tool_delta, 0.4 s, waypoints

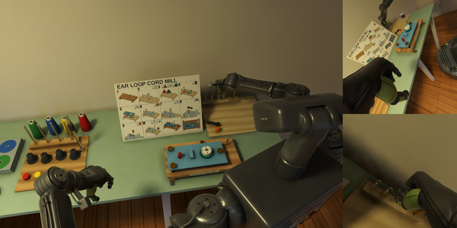R 237 937 1071, -2 100 7, -14 -8 99, 0, tips 15 41 125, 16 54 126, 7 44 65, -10 40 58, -22 40 53. L -253 774 404, 1 100 -1, -61 0 -79, 25, tips 15 -19 125, 15 -74 125, 7 -44 74, -10 -40 66, -21 -39 60. Base. Camera 1770, -2 71 70, 100 3 0

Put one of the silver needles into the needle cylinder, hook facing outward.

R501500473t501512496i502488496m500501498r499502499l500501498 L500500500500500500499t500500500i500500500m500500500r500500499l499500500 B500500500
